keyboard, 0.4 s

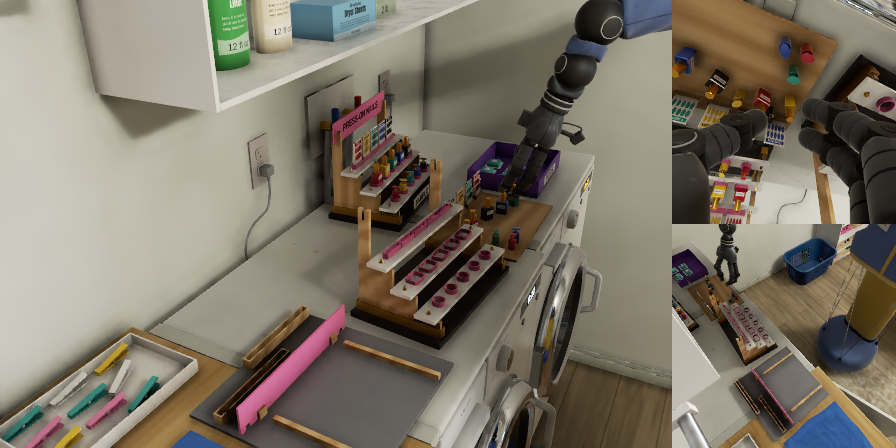R 357 565 1263, -36 93 8, -23 0 -97, 30, tips 0 -27 177, 15 25 178, -15 25 178. Camera 720, -2 46 89, 100 4 0

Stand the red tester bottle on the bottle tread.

> d29 f19 w52 i2 e14 j4
